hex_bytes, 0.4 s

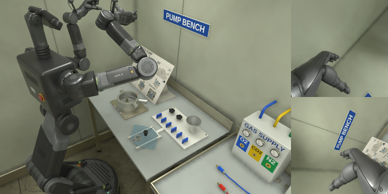R -110 281 1206, -10 -15 98, 91 38 15, 96, tips 15 -12 123, 21 106 124, 4 106 125, -13 107 122, -28 104 102. L -312 317 1480, 95 -3 31, 30 29 -91, 96, tips 15 12 123, 21 -106 124, 4 -106 125, -13 -107 122, -28 -104 102. Base. Camera 910, 0 59 81, 100 0 0

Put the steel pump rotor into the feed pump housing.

8068017EF80080080000080080080080080080080080080080080080080080080080A80F8008008008000008008008008008008008008008008008008008008008008C9900803
